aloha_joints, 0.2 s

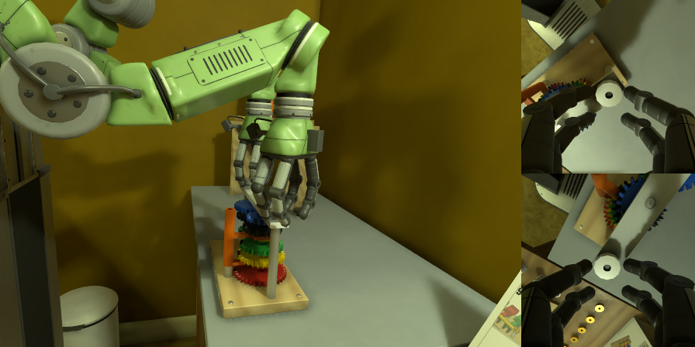R joints -4 -55 82 87 62 -150 35, 345 -179 182, 0 0 -100, 87 50 0, 35, tips 19 -25 146, 18 26 146, -18 24 147, -18 -24 146. L joints -27 -44 87 68 58 -145 -48, 368 54 180, -1 0 -100, 68 74 0, 34, tips 18 25 146, 18 -25 147, -18 -24 146, -18 24 146. Torso joints 788. Base. Camera 146 -605 335, 33 92 -20, 94 -33 5
[-0.463, -0.771, 1.525, 1.184, 1.008, -2.532, -0.842, 0.27, 0.018, 0.025, 0.146, 0.018, -0.025, 0.147, -0.018, -0.024, 0.146, -0.018, 0.024, 0.146, -0.067, -0.966, 1.430, 1.518, 1.076, -2.611, 0.618, 0.28, 0.019, -0.025, 0.146, 0.018, 0.026, 0.146, -0.018, 0.024, 0.147, -0.018, -0.024, 0.146, 0.788, 0.000, 0.000, 0.000]

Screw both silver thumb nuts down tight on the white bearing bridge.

[-0.433, -0.790, 1.558, 1.160, 0.994, -2.510, -0.392, 0.27, 0.018, 0.025, 0.147, 0.018, -0.025, 0.147, -0.018, -0.024, 0.146, -0.018, 0.024, 0.146, -0.087, -0.912, 1.406, 1.508, 1.126, -2.667, 0.189, 0.27, 0.019, -0.025, 0.146, 0.018, 0.026, 0.146, -0.018, 0.024, 0.146, -0.018, -0.024, 0.146, 0.786, 0.000, 0.000, 0.000]
